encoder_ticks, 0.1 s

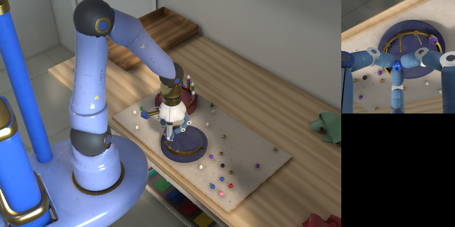R joints -42 8 -37 140 9 33 -50, 342 34 117, 1 0 -100, 67 75 1, 11, tips 0 -14 132, 11 7 132, -12 6 132. Torso joints 528. Base. Camera -158 -833 1141, 36 64 -68, 86 -50 -1
1569,2138,1630,3644,2145,2425,1483,11,0,-14,132,11,7,132,-12,6,132,528,0,0,2048

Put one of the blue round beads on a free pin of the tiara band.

1533,2152,1665,3648,2162,2409,1530,0,0,-10,129,5,3,127,-5,3,127,528,0,0,2048
